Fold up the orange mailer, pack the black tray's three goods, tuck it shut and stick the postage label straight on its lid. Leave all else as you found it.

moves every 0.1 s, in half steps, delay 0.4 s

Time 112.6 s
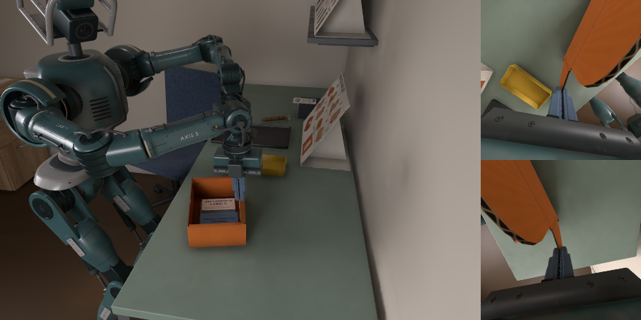C530 R499634432505600500597495476002e425593417 L494635513505600501406505466002e475577587

R462514534517586479500 L466514462486414477500
R463516530519578475500 L467518465486422472500
R466522525521562470500 L469524470485438468500
R466526518520546467500 L471528477487454464500
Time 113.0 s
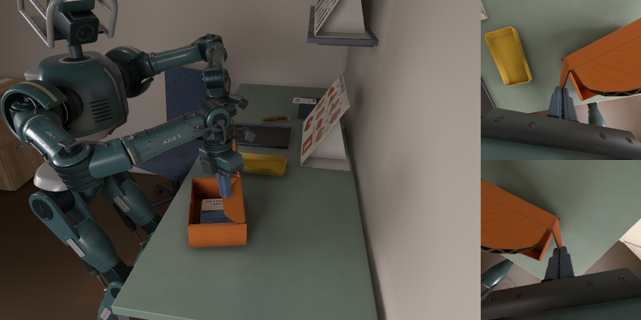C530 R490635437511599500560493421002e417597409 L486636508511599501448506415002e475576583

R468532510516528461500 L469534487491472459500
R468538504510512456500 L468540493497488455500
R470542498506504455500e406522471 L470544498500496452500
R473544497505502457500 L474546500502498453500
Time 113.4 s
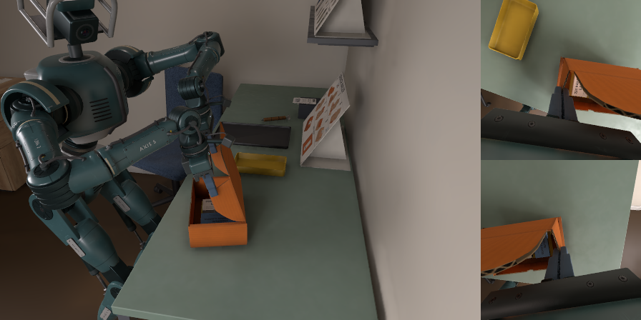C530 R483639443531595501508498400002e405603401 L479640501530595502502501400002e474572573

R477542497504500460500 L480546500503498458500
R483540499504500465500 L485544500501498461500e473530415
R489534500504500469500 L489538500502498464500
R491528501502500475500 L491530501502498470500
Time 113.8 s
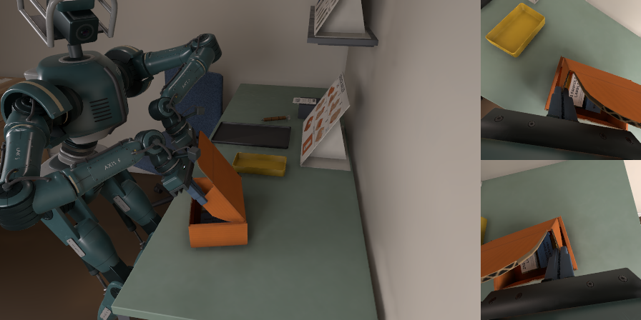C530 R476647444560580502497506400002e387610394 L473647499559581503513494401002e472571558

R494516500501500487500 L496518500501498481500
hold
hold
hold
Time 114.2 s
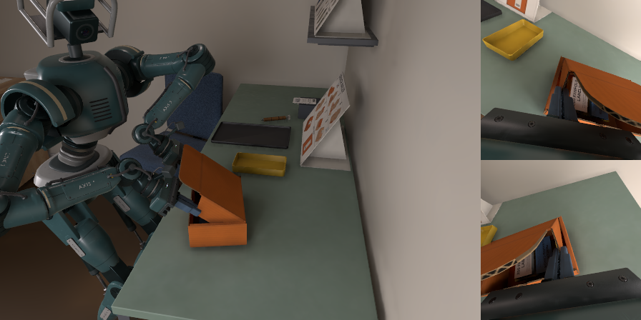C530 R473655444580559504498508400002e372615393 L469656499579561504511492401002e467577541

hold
hold
hold
hold
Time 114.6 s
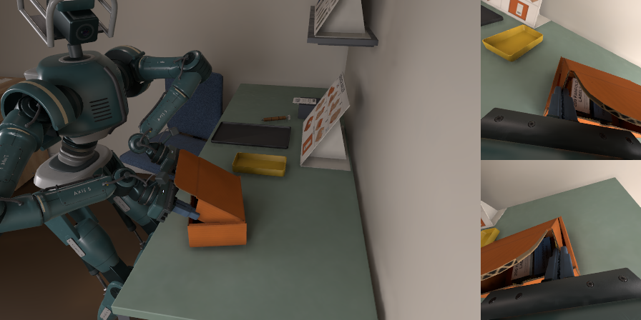C530 R472657444584554504499508400002e370617393 L468658499583555504511491401002e465580536

R498498499
hold
hold
R498500499
R498500499502500501516
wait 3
R489492500
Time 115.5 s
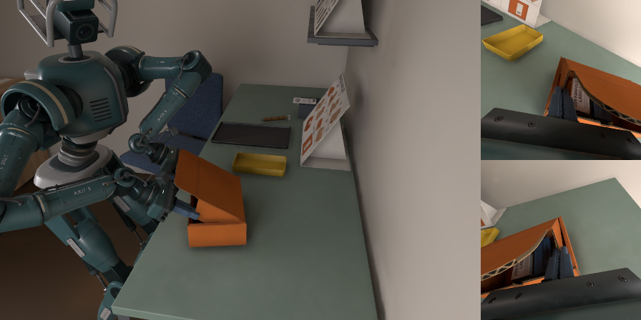C530 R472657444584554504499508400002e370616393 L468658499583555504511491401002e465580536

R469478496500498500500
R470470474
R489474437
R516482424491490505482
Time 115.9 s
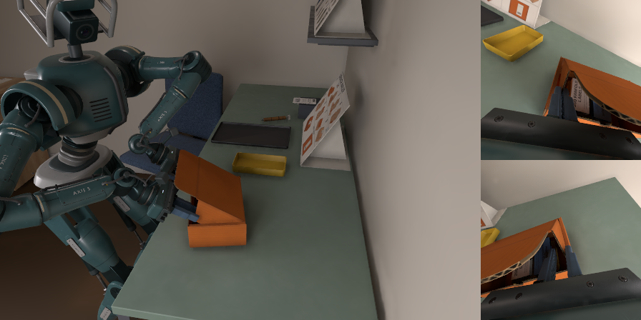C530 R472657444584554504499509400018e370616393 L468659499583555505511492401002e465580536

R535488437480474511500e503460493
R546488452472462514500e526470494
R554486464468456515500e546484498
R564490481464450518500e573496502
